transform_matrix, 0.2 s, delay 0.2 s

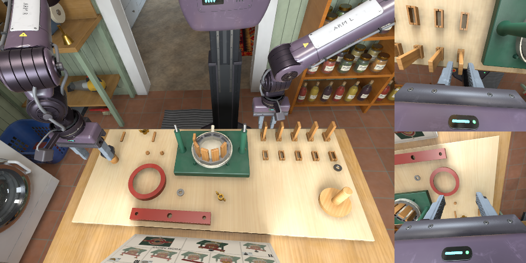R 546 -359 244, 0 0 -100, -4 -100 0, 65. L 325 147 94, 0 0 -100, 0 -100 0, 30. Base. Camera 832 -1 728, -60 -13 -79, -7 99 -11
right matrix: 0.999 -0.039 0.000 0.546 -0.039 -0.999 0.000 -0.359 0.000 0.000 -1.000 0.244; gripper: 0.065
left matrix: 1.000 0.002 0.003 0.325 0.002 -1.000 0.001 0.147 0.003 -0.001 -1.000 0.094; gripper: 0.030
base: 0.000 0.000 0.000

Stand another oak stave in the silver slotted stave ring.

right matrix: 0.999 -0.039 0.000 0.546 -0.039 -0.999 0.000 -0.360 0.000 0.000 -1.000 0.244
left matrix: 1.000 0.003 0.002 0.325 0.003 -1.000 0.000 0.147 0.002 0.000 -1.000 0.094; gripper: 0.000
